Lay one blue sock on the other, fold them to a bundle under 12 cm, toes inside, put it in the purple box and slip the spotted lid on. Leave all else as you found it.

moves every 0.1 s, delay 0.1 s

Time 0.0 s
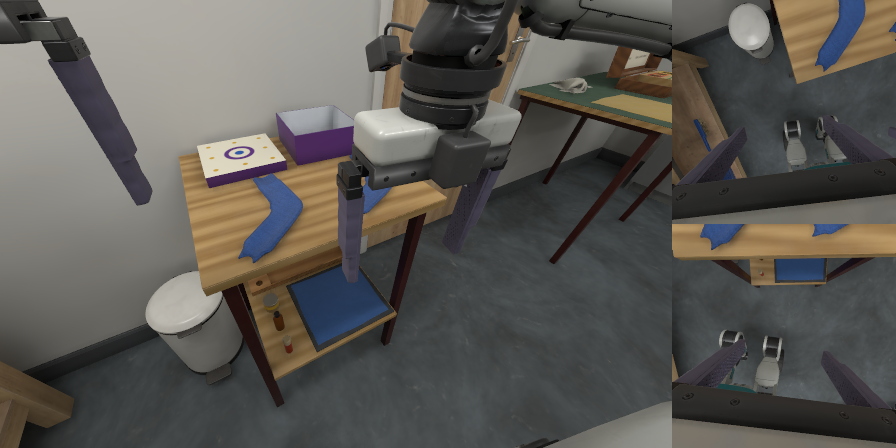C541 R520562304500600500595500532128e595507305 L436538298500600500595500532128e398484235 E481541

hold
B501500497
B503500488
B506500475
L501500501 B510500462
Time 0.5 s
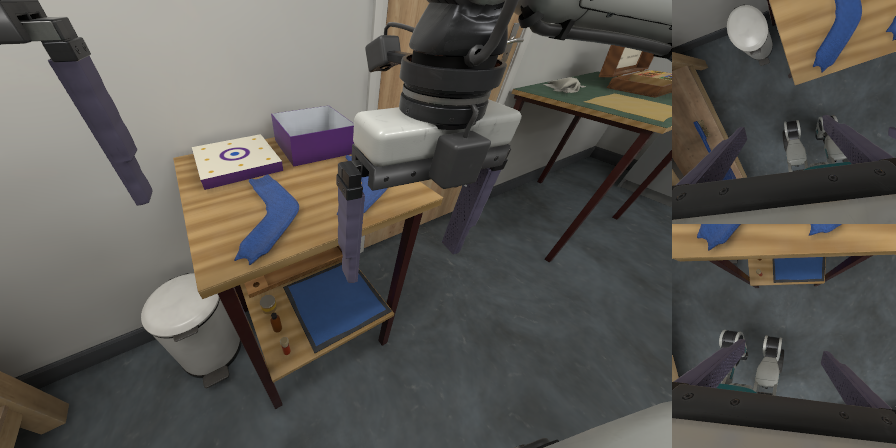C541 R520562304500600500595500532128e595507305 L436538298500600500595500532128e398484235 E481541

R501500500 B513499452
B515499443
B516499435
B518499429
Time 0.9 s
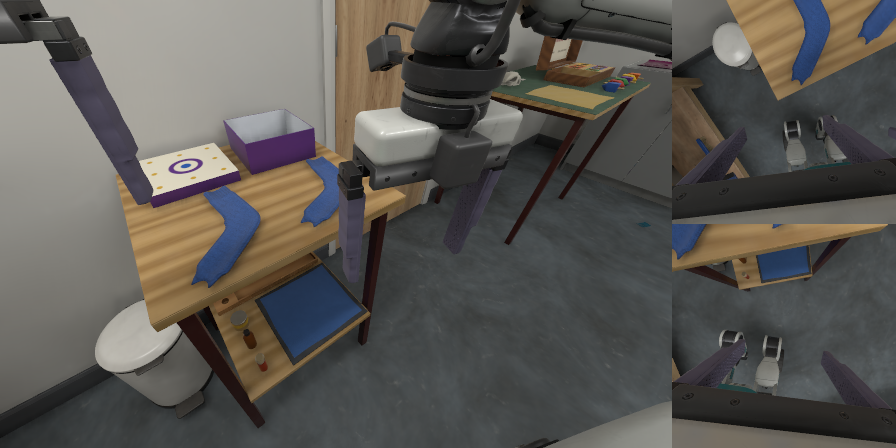C541 R521562304500600500595500532128e593507306 L436538298500600500595500532128e398484231 E481541

B519499426
L501500501 B519499425
R501500500 B519498425
B518498428
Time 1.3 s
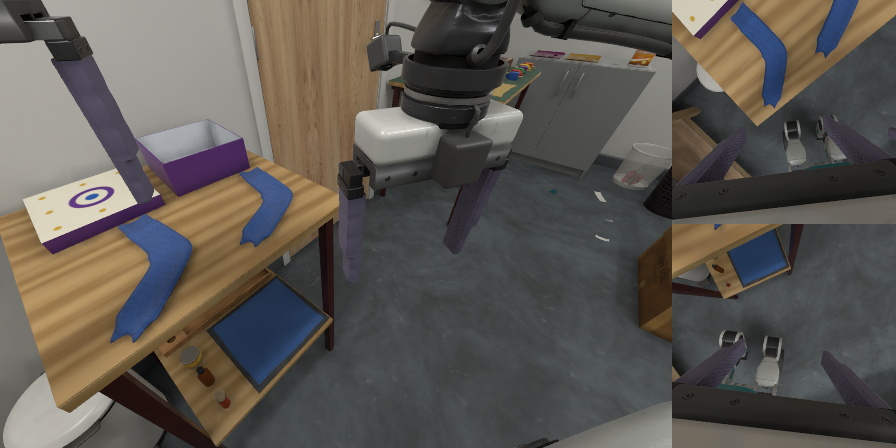C541 R521562304500600500595500532128e592507306 L437538298500600500595500532128e398483231 E481541

B517499433
B515500440
R499500500 L499500499 B513500449
B510499459
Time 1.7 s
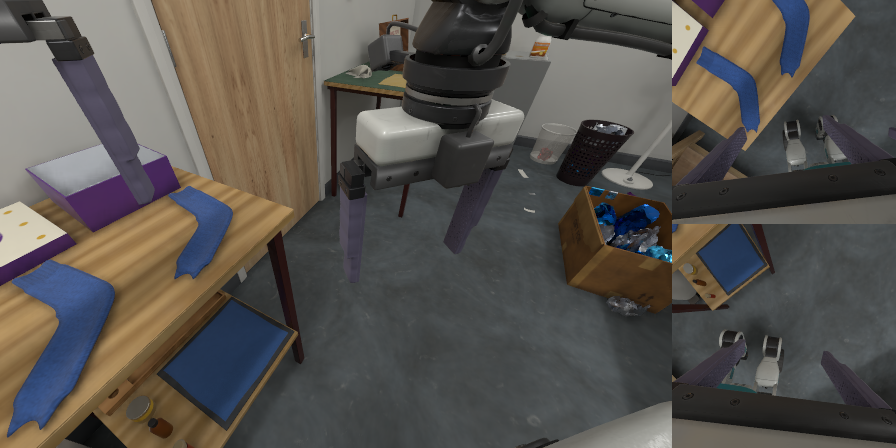C541 R521562304500600500595500532128e595507304 L437538298500600500595500532128e398483235 E481541

B507499470
B504500482
R499500499 L499500499 B502500495
B503500509
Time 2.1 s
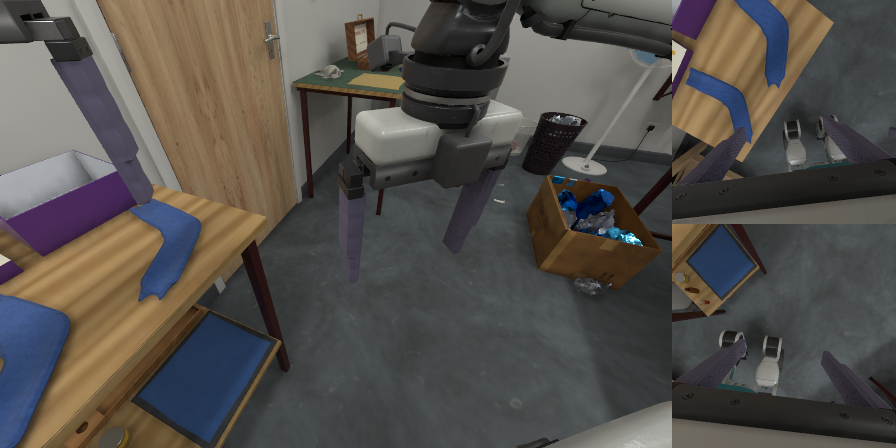C541 R521562304500600500595500532128e595507305 L436538298500600500595500532128e398483235 E481541

B507500523
R499500501 L499500500 B512501535
B517501547
B520501557
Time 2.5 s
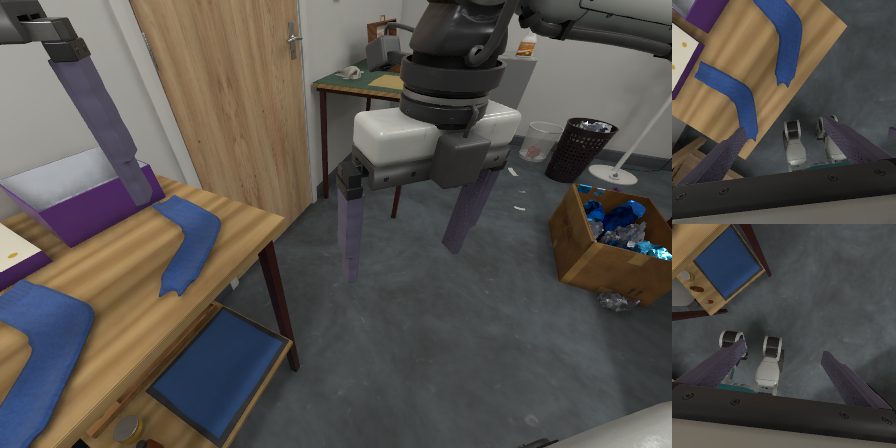C541 R520562304500600500595500532128e596507302 L436538298500600500595500532128e399484236 E481541

R499500500 L499500500 B522501564
B524501570
B525502573
B525502574
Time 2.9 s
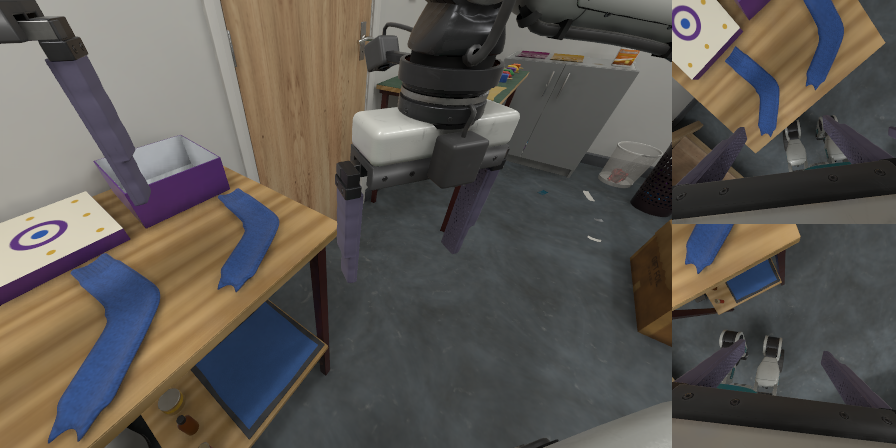C541 R520562304500600500595500532128e597507301 L436538298500600500595500532128e399484236 E481541

B524502572
R500500500 B523501567
B521501559
B517501550
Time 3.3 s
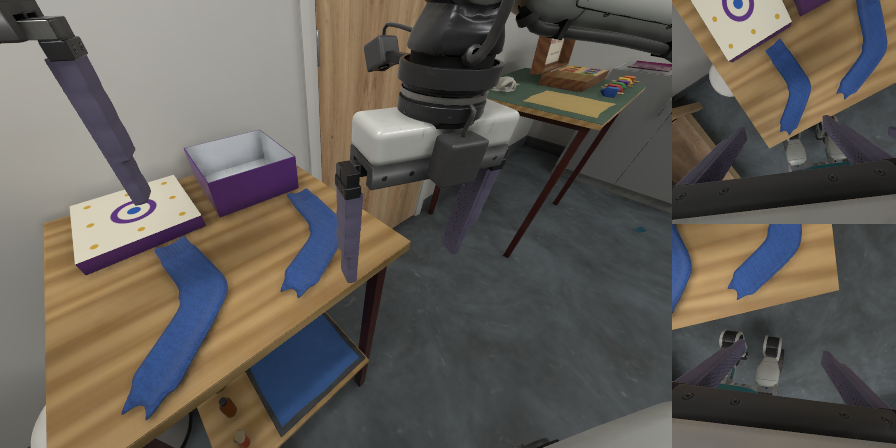C541 R520562304500600500595500532128e597507302 L436538298501600500595499532128e399484236 E481541

B513501540
B509500527
R501500500 L501500500 B505500514
R502500500 L502500501
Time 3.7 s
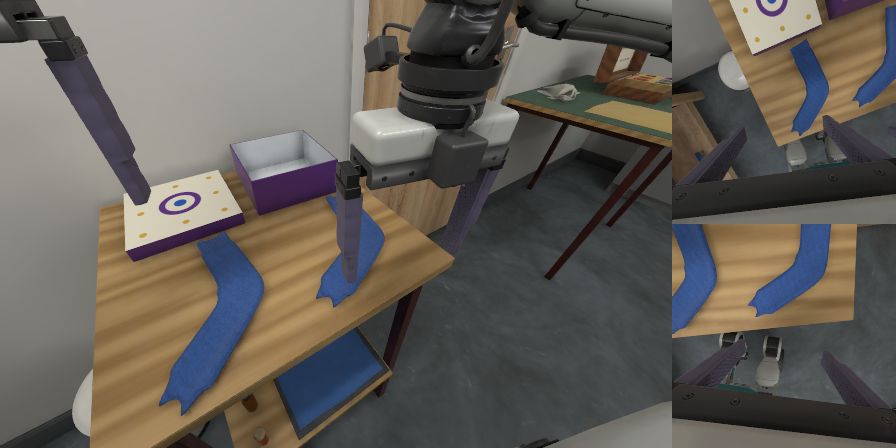C541 R520562304500600500595500532128e594507305 L436538298501600500595499532128e398484234 E481541

L501500500
hold
hold
hold
E510502
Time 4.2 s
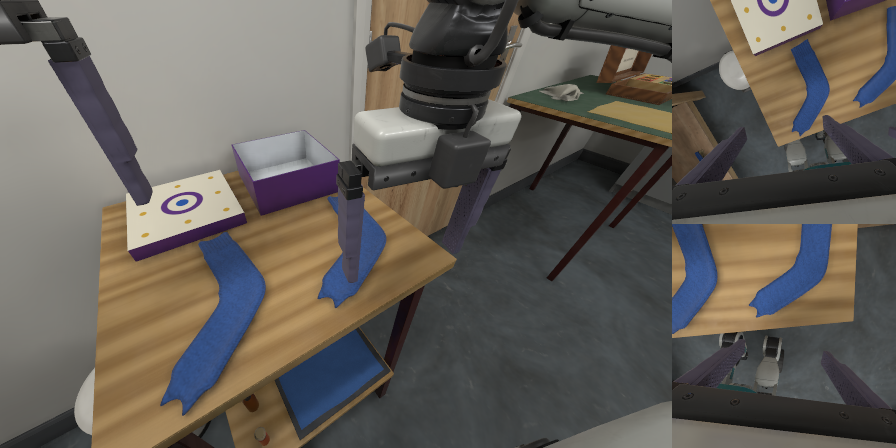C541 R520562304500600500595500532128e595507305 L436538298500600500595500532128e398484235 E481541

E533505
E558510
E570512
E561510
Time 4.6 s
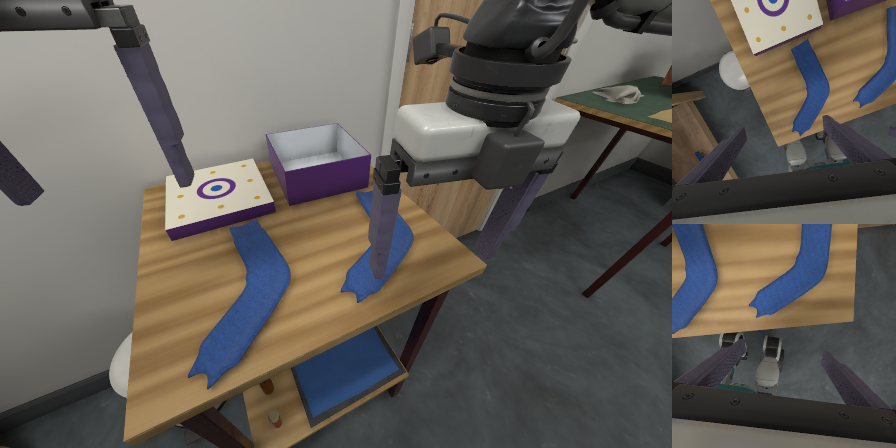C543 R532561300500600500598500517128e605506290 L447537307500600500598500518128e400483250 E490542

hold
hold
hold
hold
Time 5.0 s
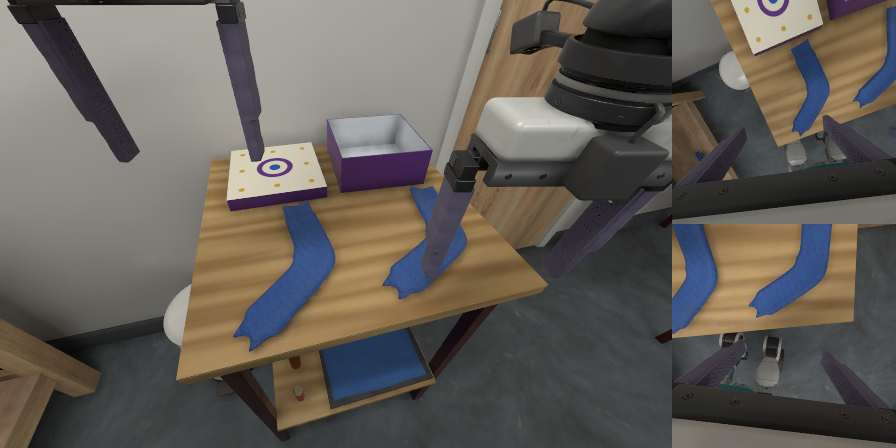C544 R543561294500600500600500501128e614506272 L461537315500600500600500501128e405483267 E500544

hold
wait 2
R485503518502497500494 L505512493500506500493
R470506535504494501487 L510523487500512500486
R464507542504492501500 L511528486500515500500
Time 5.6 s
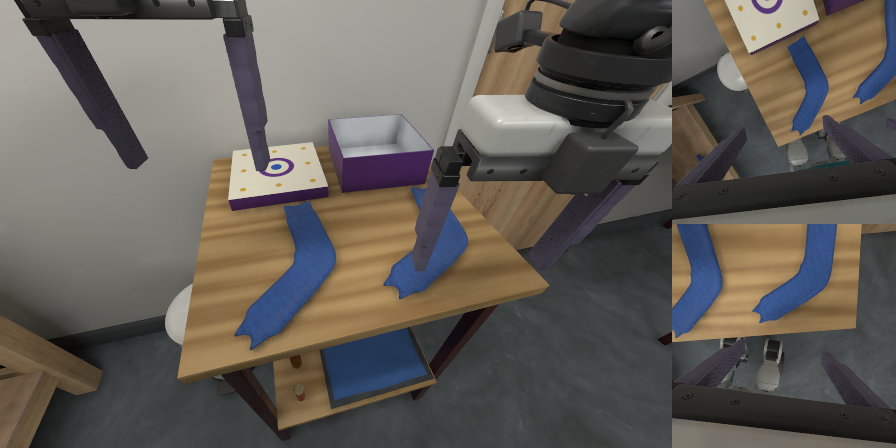C544 R541561297500600501600500502128e611506274 L462538314500600500600500497128e404483268 E500544

R464506542504492501481e466497525 L512527485500515500479
R464506542505493501500 L512526484500514500500
R464506542506493501494 L511527484499514500493e499504504
R464507542505493501500 L512527485499515499500
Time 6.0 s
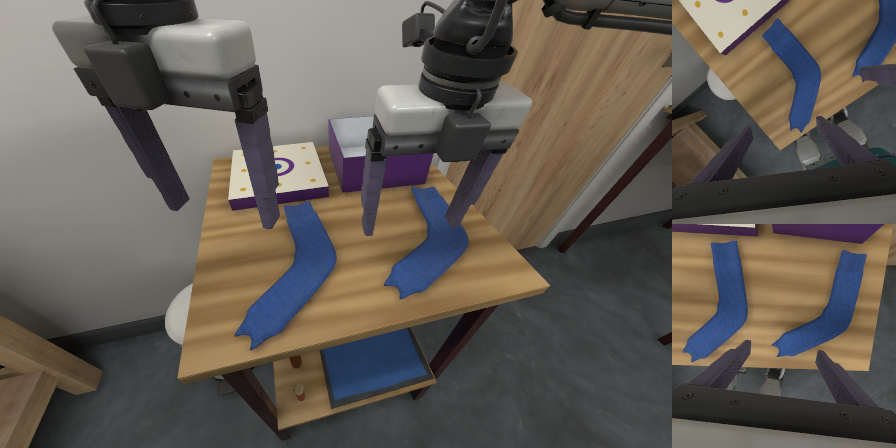C544 R523564318498600507599501514103e597505285 L468552306500600500596500472100e403486270 E500544

R464507542505492501494 L512527485500515500492
R464507542505492501500 L511527485500515500500
R464506542506493501492 L511527486500514500496
R462508541506492501500 L509526488500512499500e503505507
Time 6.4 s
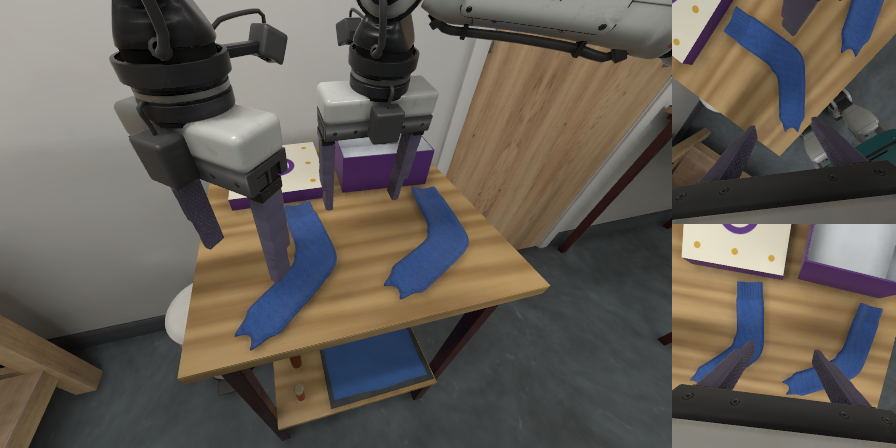C544 R508567336496599513597501526089e580507294 L473564300499600500587500451088e403489273 E500544

R462510538506492502500 L507524491500509499500
R464515529505494501500 L504523494500505500500
R466519518503497501500 L502522497
R468524506 L501521499
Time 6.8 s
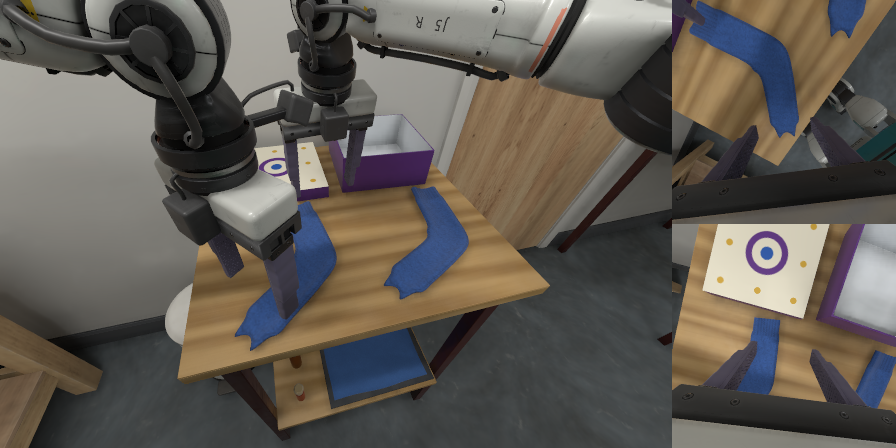C544 R492573350494598518594500535089e562512298 L476575296499600500581501442088e405491277 E500544

R472525499 L500520499
R483516498 L500513500
hold
hold
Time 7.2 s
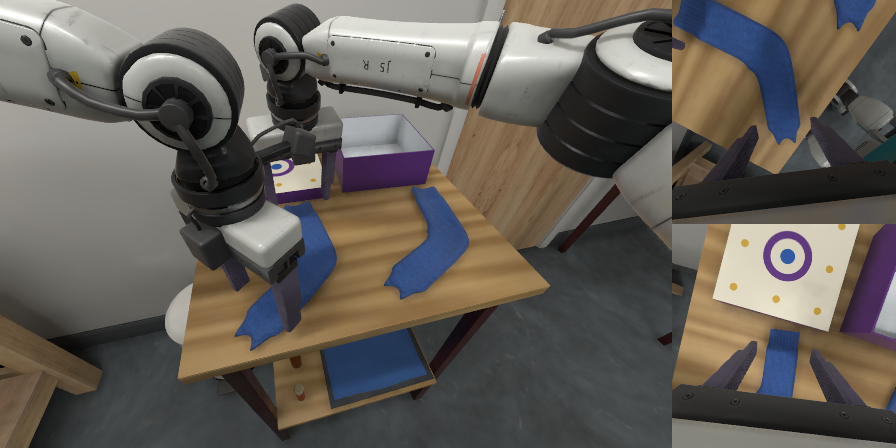C544 R483581350493598519594500535089e552517299 L476582296500600500581500442088e406494279 E500544

hold
R500510499 L500510500e502501502
R500521498 L500520500500499499500e504505505
R500522499 L499521500e502506505
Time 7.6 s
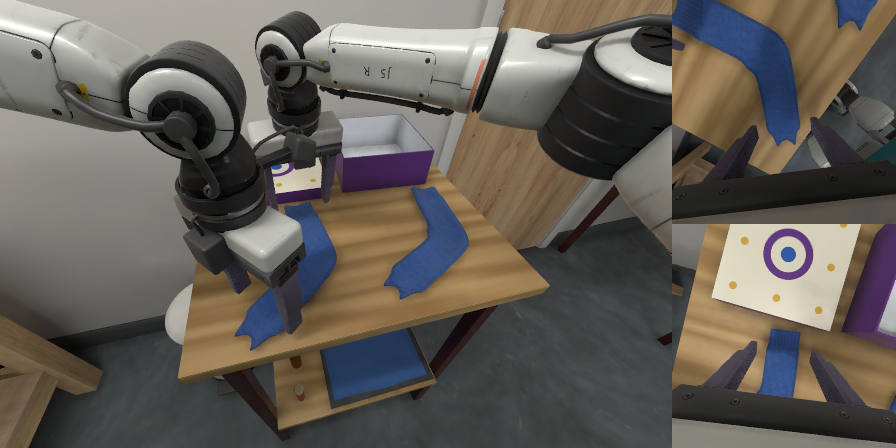C544 R483584350493598519594500535089e553518300 L476585296500600500582500442088e406494280 E500544

R500516499500500500460 L499516500500499500460
R500511499500500500460 L500512499500499500460
R500509500500500500460 L500509499500500500460
R500505500 L500505500
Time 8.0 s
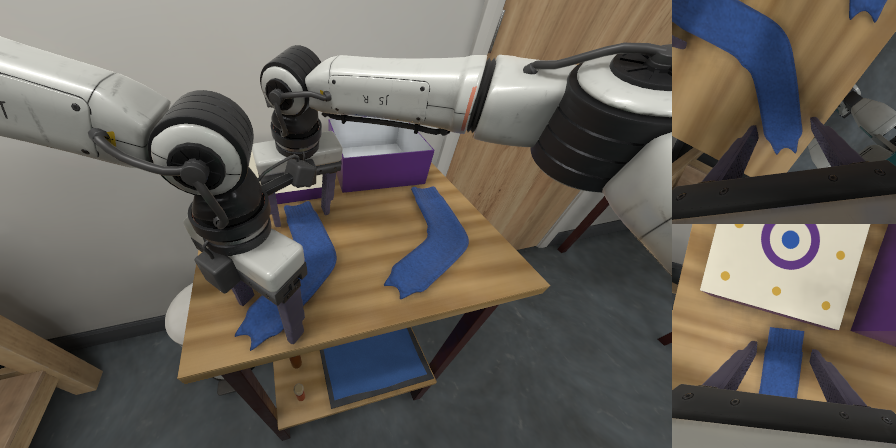C544 R483591349493598519594500535089e553521300 L476591296500600500582500443088e407497282 E500544

R500502500500500500460
R499502500500500500460 L500503501500500500460
R499502500500500500490 L499503501500500500490
R499502500500500500490 L499503501500500500490
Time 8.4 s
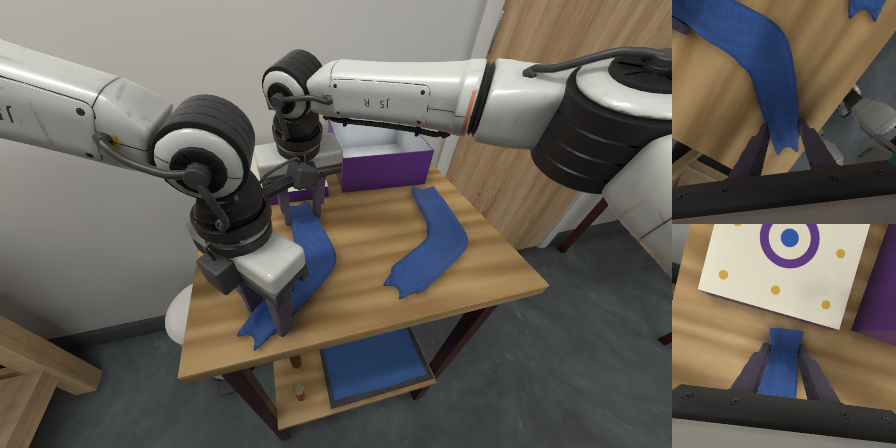C544 R483591349492598520594500535049e554522301 L476592296500600500582500443049e407497283 E500544

R499502500500500500490 L499503501500500500490
R499502500500500499490 L499503501500500500490
R500502501500500500490 L499503500500500500490
R501502502500500500490 L498503501500500500490
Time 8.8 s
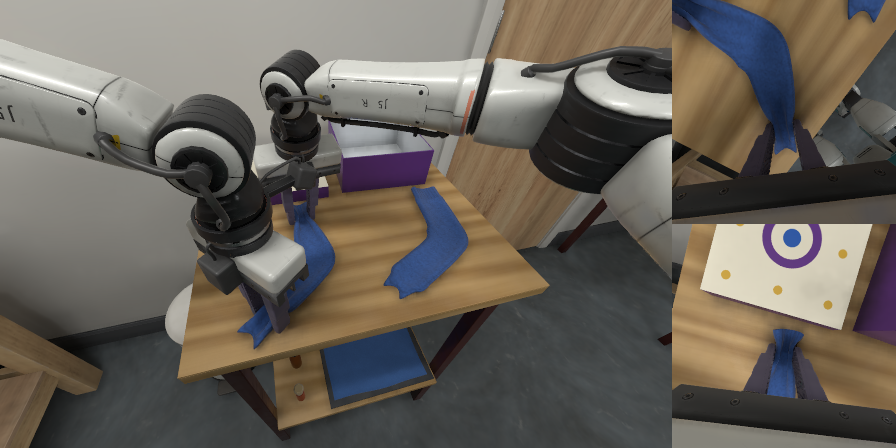C544 R482591349493598520594500535030e553522301 L476592296500600500582500443022e407497283 E500544

R501502502500500500490 L499503500500500500492
R500502501500500499490 L500503500500500500492
R500502501500500500490
R500502501500500500495
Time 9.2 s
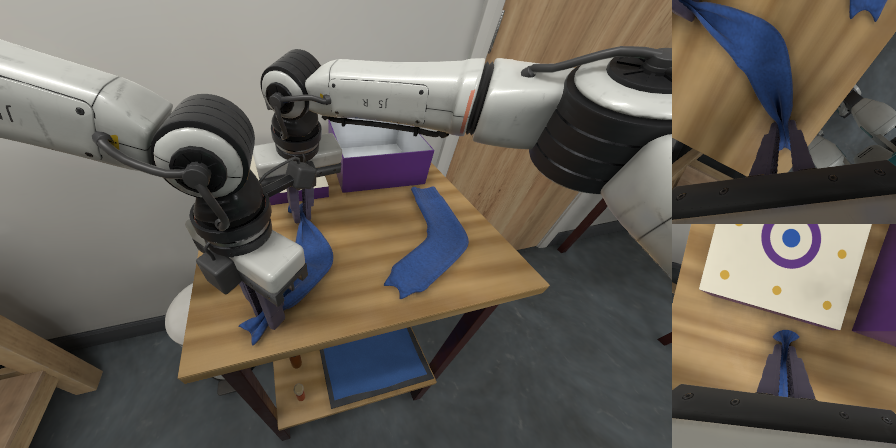C544 R482591349493598520594500535010e553522301 L475592297500600500582500443020e407497283 E500544

L501503499
L500503500500500500497
R501497501e499494499 L500498500
R501486501 L500487500
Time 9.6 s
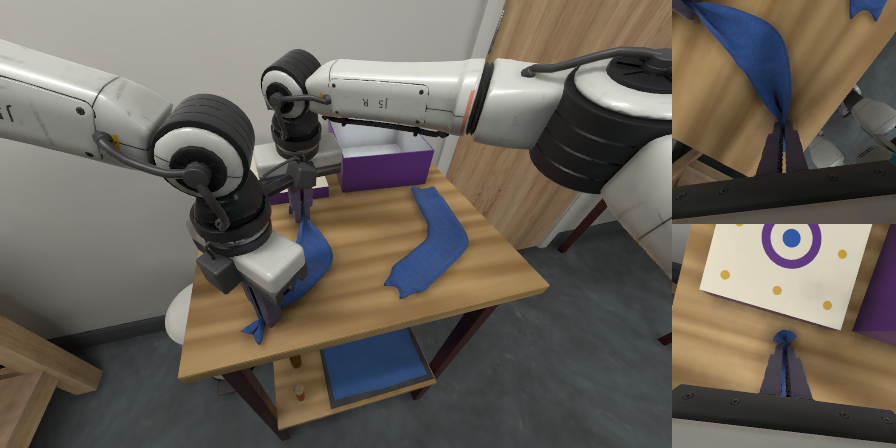C544 R482591349493598519594500535006e553522301 L476592296500600500582500443006e407497283 E500544

R500475500 L500476500
R500472499 L500472500
R500478500 L500478500500500500506e498491492
L500489500e500494495
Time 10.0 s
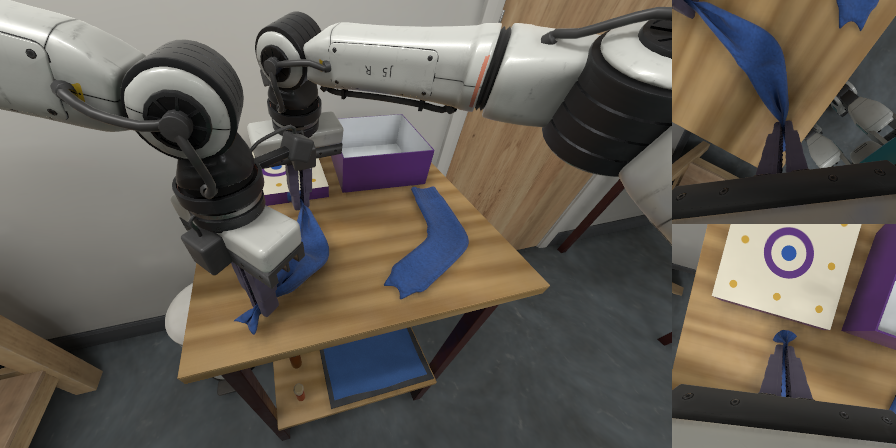C544 R483581349493598520594500535006e553517299 L476582296500600500582500443006e406495280 E500544

R500498500
hold
hold
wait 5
R521500505500502500500 L518500506500502500500
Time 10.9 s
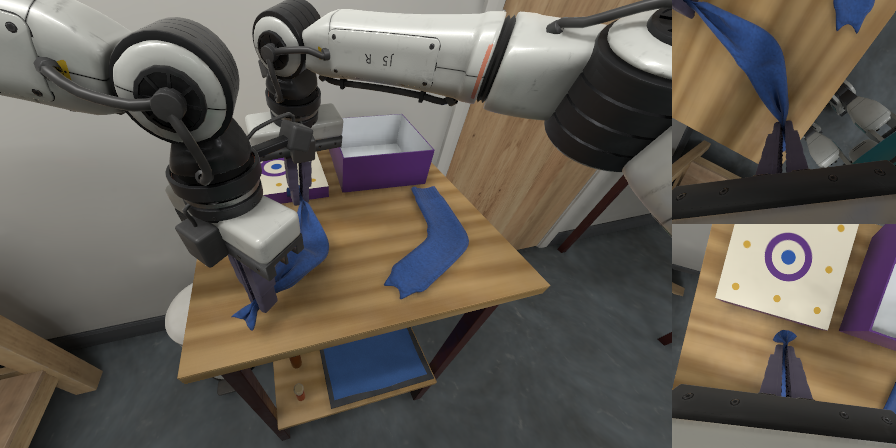C544 R483580349493598520594500535006e553516299 L476580296500600500582500443006e405493278 E500544

R542499509500504500500 L535500511500504500500
R552499512500505500500 L543500512500505500500e540499518
R550500510500505500500 L541499512500505499500e539500514
R548499510500505500500 L540499513500506499500e538502512
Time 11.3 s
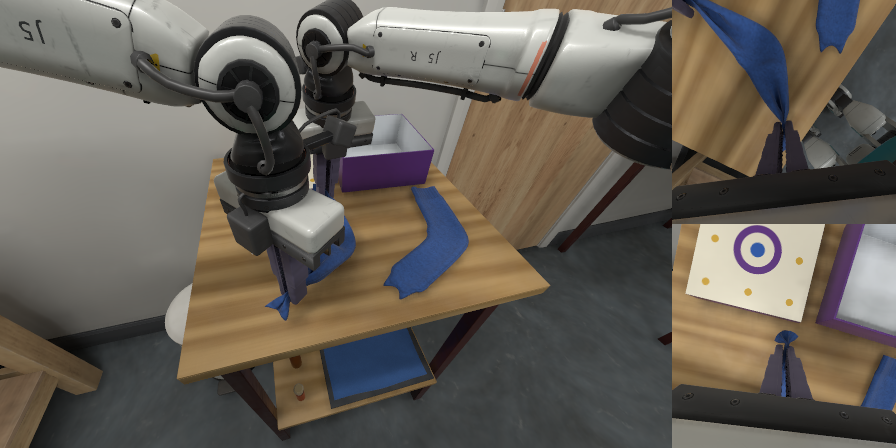C544 R497580352494598520595500531006e565515299 L488580300499600499579500439006e417493284 E500544

R550499510499505500500 L540500513501506499500
R550499510499505500500 L540500512501505500500
R549500510500504500500 L540499512500505500500
R549500511500504499500 L541499512500505499500
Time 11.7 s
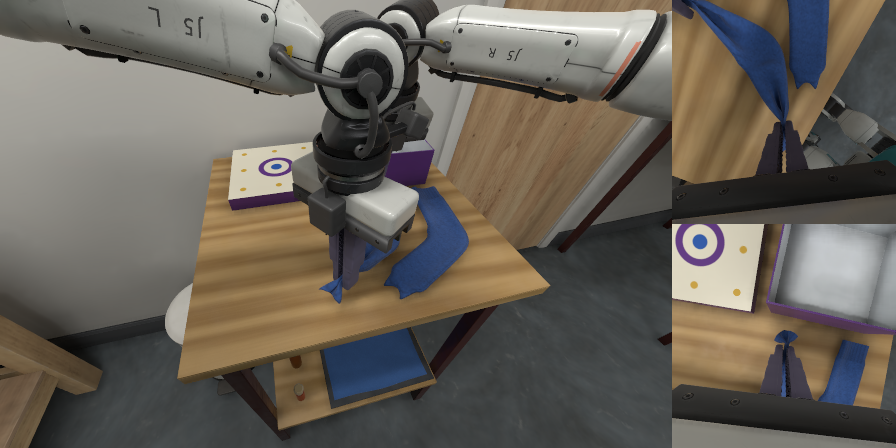C544 R519579357495598520597501524006e581516296 L505580305500600500574500433006e435495289 E500544

R550500510500505499500 L541500513501505499500
R550501510500505500500 L539501513501506499500e539510501
R547504510500505500500 L537504511501506500500
R535510507500504499500 L528509509501504500500
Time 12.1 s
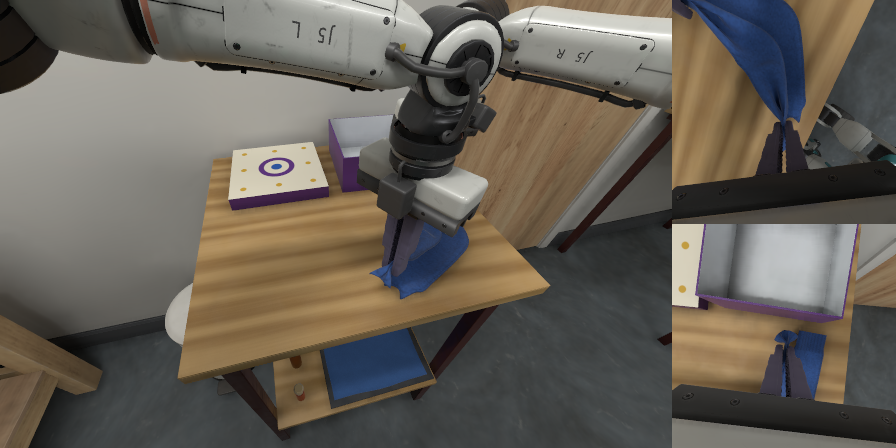C544 R538579361496598521598500518006e594518292 L521580310500600499569500428006e452500292 E500544

R521515504500502499540e509504496 L518516506500502499540
R509519502500500500540 L509520503500501499540
R502520501500500500540 L503520501501500499540
R500513500500500500540 L500513500501500500540
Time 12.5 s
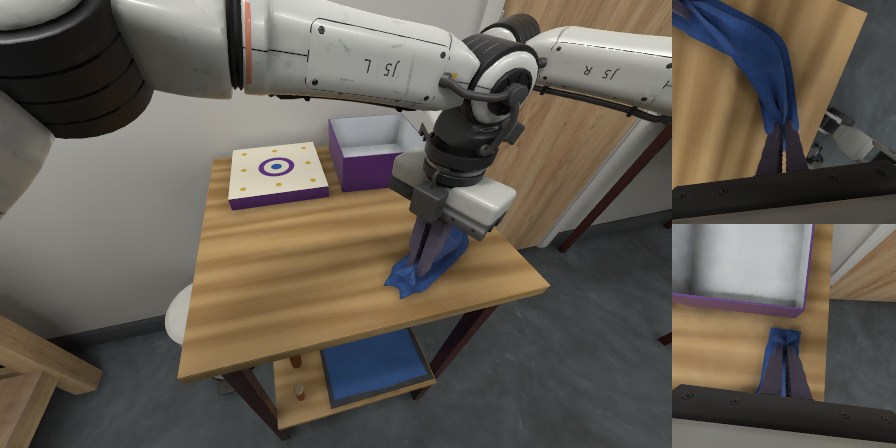C544 R551585364497598521599500514006e599520290 L532586313500600499565500424014e462506292 E500544

R499504500500500500540 L499504501500500500531
R500500500500500500540 L500500500
R500500500500500500522
hold
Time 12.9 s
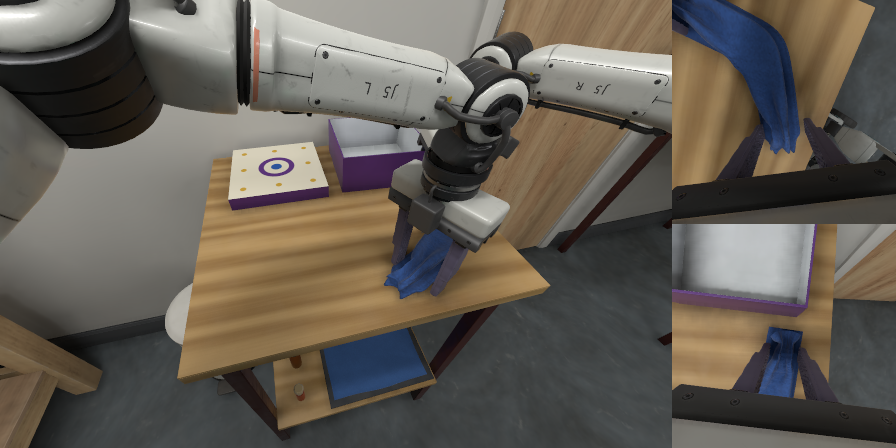C544 R551589364497598521599500514046e599522290 L532589313500600500565500424066e462508293 E500544

hold
hold
hold
hold
hold
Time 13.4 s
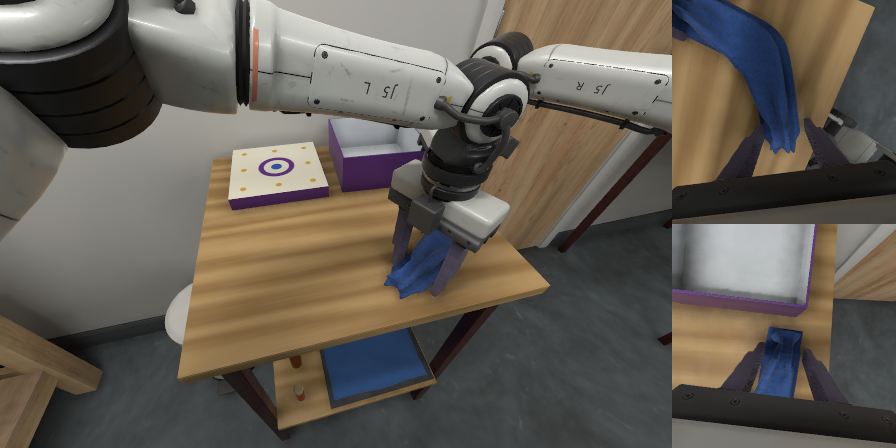C544 R551589364497598521599500514066e599522290 L532589313500600500565500424066e462508293 E500544

hold
R500486500 L498478500
R499472498500501499500 L494458501501499500500
R495471491501505499500 L481457504503495499500e479473493
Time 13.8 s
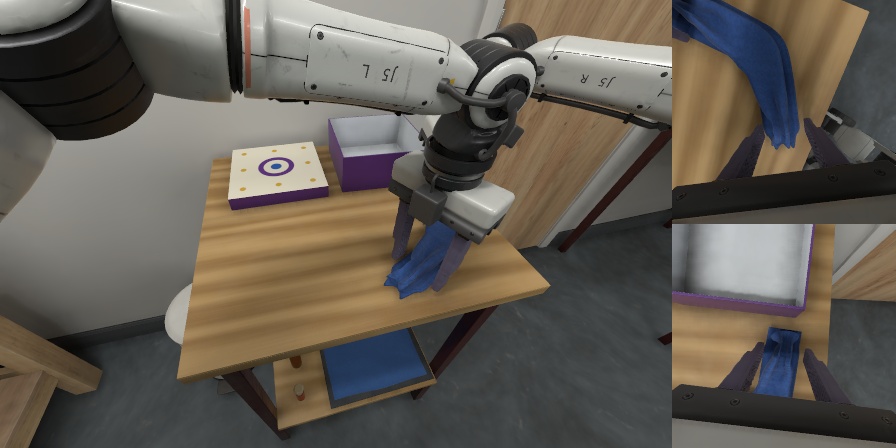C544 R551587363497598521599500514066e599521290 L532586313500600500565500424066e461506292 E500544

R492480484503509499503 L467469506504491498500e464473494
R490490478504512499500 L457479509505489497500e453477494
R487496473504515498505 L453485509505488497500e450481492
R486499471504516498500 L451487509505488498500
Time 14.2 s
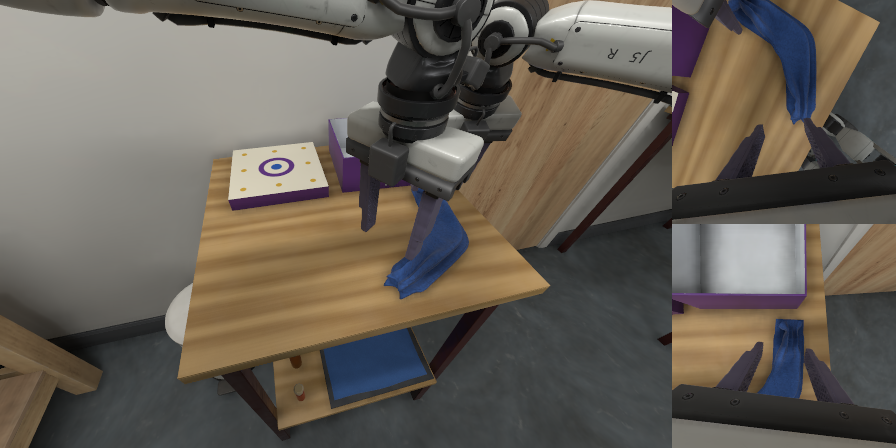C544 R548577356502597525600498499071e600515287 L517570317503600507575502434066e446495289 E500544

R486500471505516498503 L450488509505487498500
R487500470505516498500 L451489510506487498500
R486499470504516499500 L451488510506488498500e456491481
R486500470504516499500 L451488509506488498500e457492478
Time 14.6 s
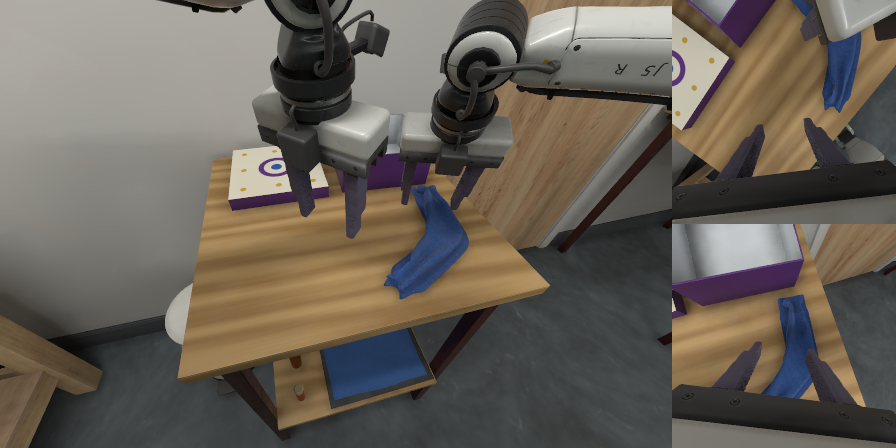C544 R542577343512594531597496475074e600511286 L495565321505598517586504450066e424490284 E500544

R486500470504516498504 L450488509506488498500e458496477
R486500470504516498500e481485504 L450488510506488498500e460500476
R486499469504516499500 L450488510505487498500e462503476
R487499469505516499500 L450487509505487498500e464505475
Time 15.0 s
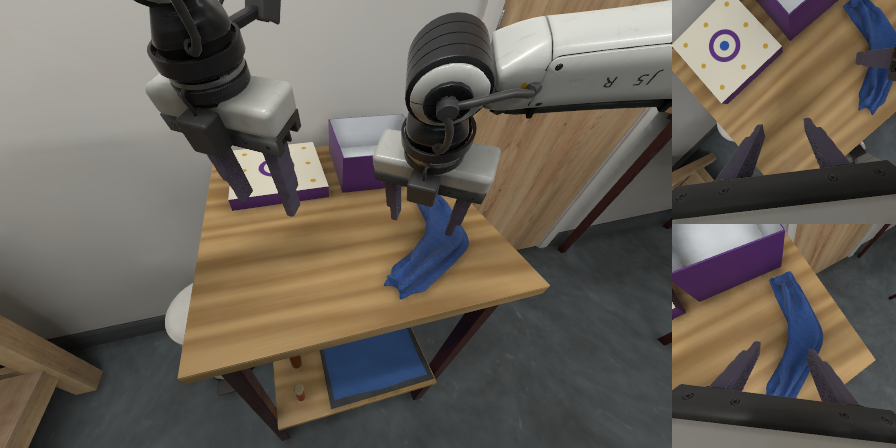C544 R536577331521592534589496455078e593505287 L476561324506596526593504465066e405488274 E500544

R486500470505516498505 L450487509506488498500e466507474
R486500469504516498500 L450488509506488498500e468510474
R487501470504516499500 L450488510506487498500e471512475
R489507476503513499500 L450487510506487498500e473514476
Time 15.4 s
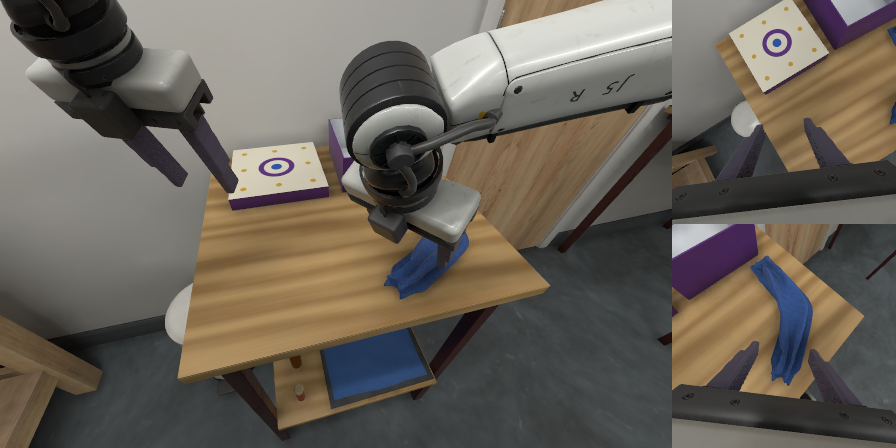C544 R530576316533588534574499432083e582500289 L451554329504593536599502486066e389491262 E500544

R492512482502509499500 L453488509505488498500e477514478
R496510490501505500500 L471493505503493499500
L491498502
hold
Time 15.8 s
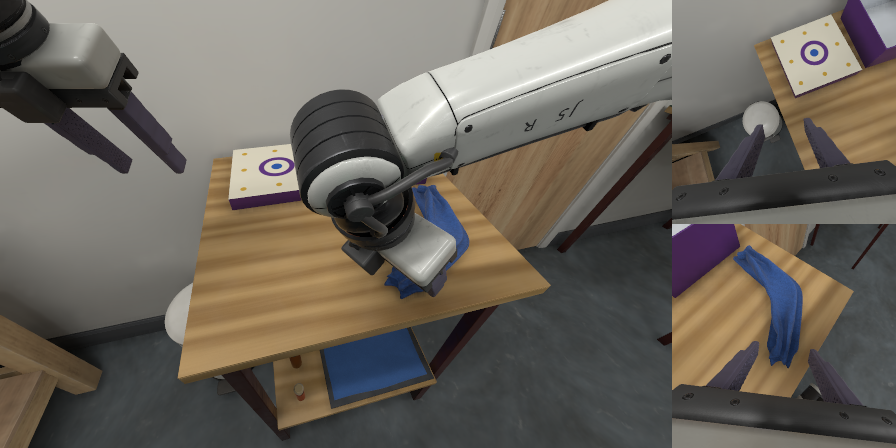C544 R527580309538587533565500424083e573499291 L435550332501591542600499499066e380497253 E500544

hold
R499510501
R499519501
R499520500 L500500500
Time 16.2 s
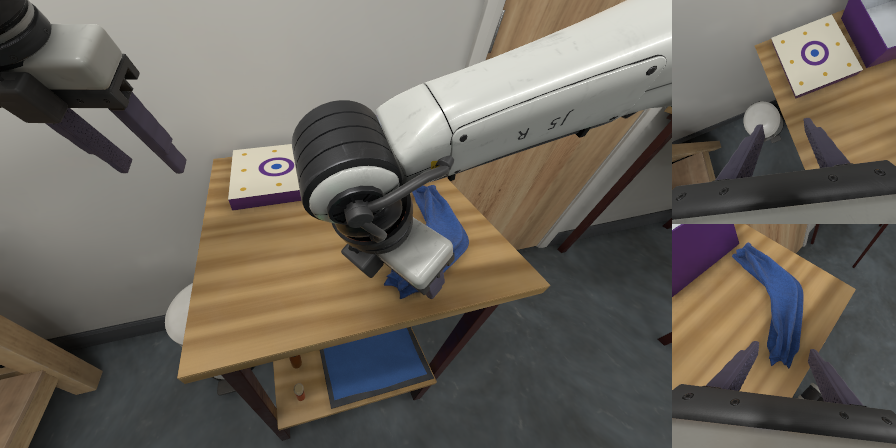C544 R527583310538587532565500424083e573500292 L435550332500591542600500499066e380497253 E500544

R499516500500500500460
R500512500500500500460
R500509501500500500460
hold
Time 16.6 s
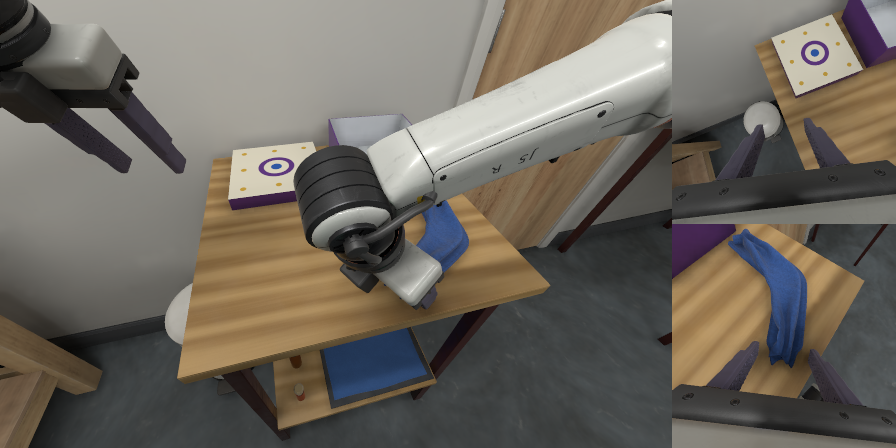C544 R526589310538587532565500424083e571504294 L435550332500591542600500499066e380497253 E500544

R500501500500500500460
R500500500500500500460
R500500500500500500490
R500500500500500500490
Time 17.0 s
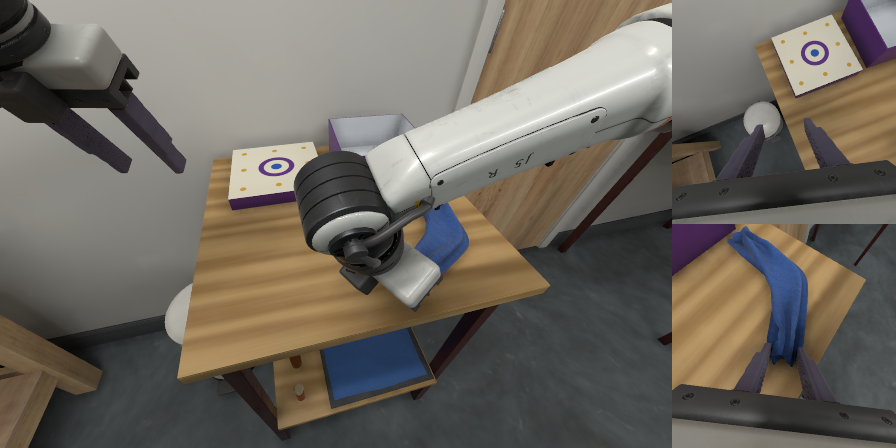C544 R526590310538587532565500424038e571504294 L435550332500591542600500499066e380497253 E500544

R500500500500500500490
R500500500500500500494
hold
hold
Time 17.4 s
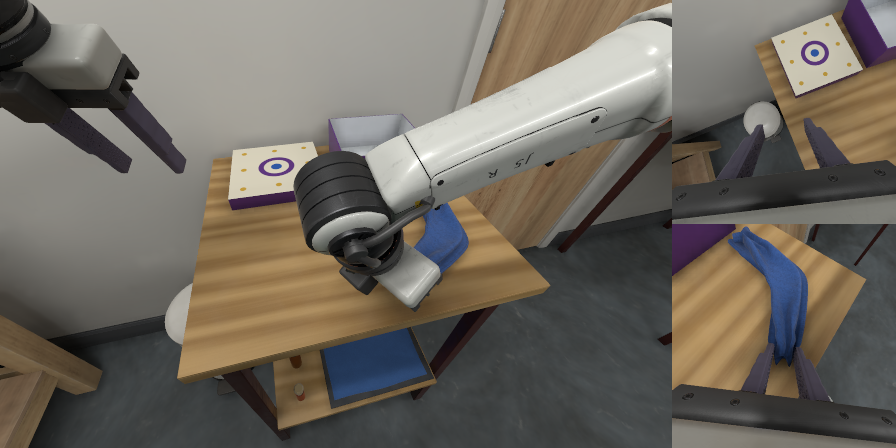C544 R526590310538587532565500424026e570504294 L435550332500591542600500499066e380497253 E500544

hold
hold
hold
R504485505496495504500
R508470511492489508507
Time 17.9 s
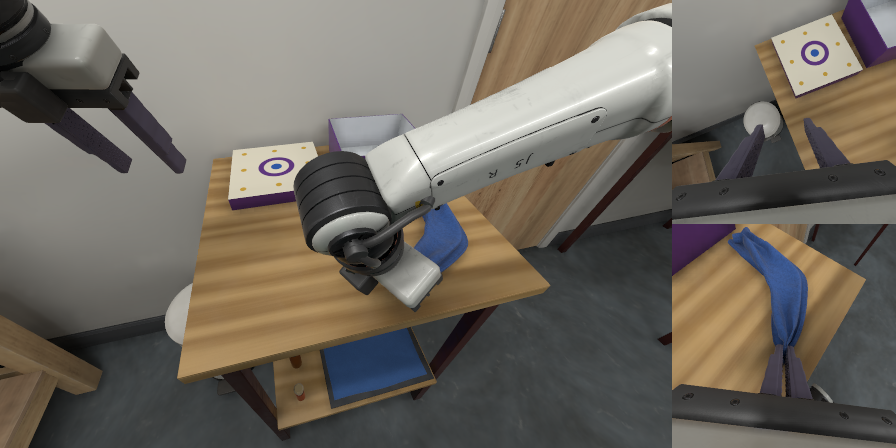C544 R526589310537587532566500425006e571504294 L435550332500591542600500499066e380497253 E500544

R512467515490487510500
R514471519488486509500
R516476523487485509500
R519483525486484509500
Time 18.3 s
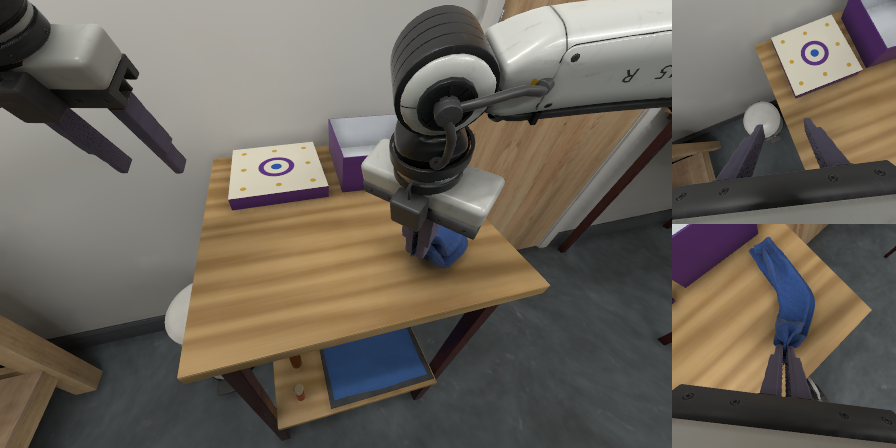C544 R532576317518596522580499440006e591504288 L435550332501591542600500499066e380497253 E500544

R520491527485483509500
R520499528484482508500
R520506527484482507500
R520511527484483506500
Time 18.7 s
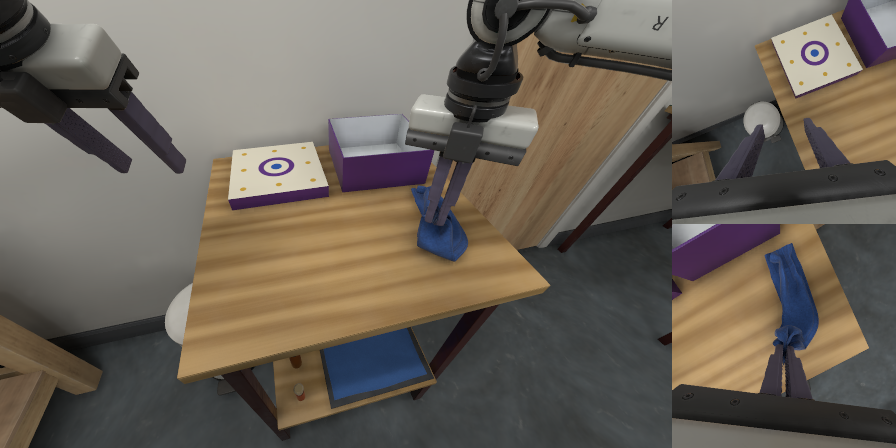C544 R541573329501600501592500462006e601512285 L435550332501591542600500499066e380497253 E500544

R520515527484484504500
R519516526486485503510
R514513521491489502500
R509509515495493500507
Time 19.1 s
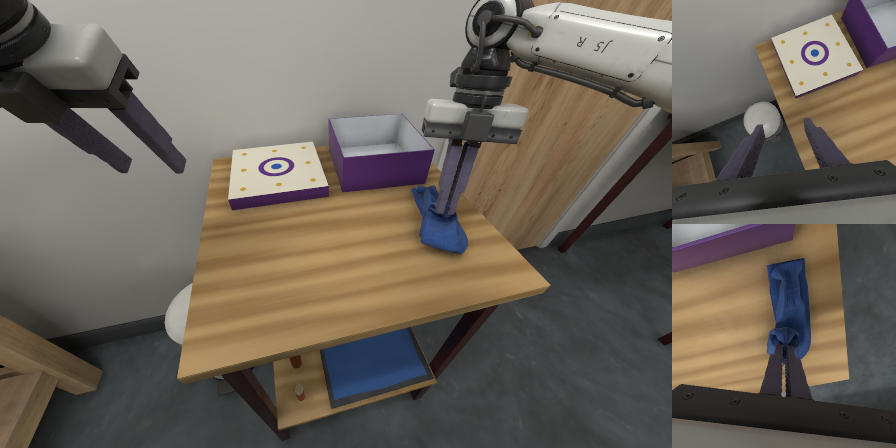C544 R549579340496597477599501483006e594520292 L435550332500591542600500499066e380497253 E500544

R505506512
R503504512
R502503512
R501503513500500500507
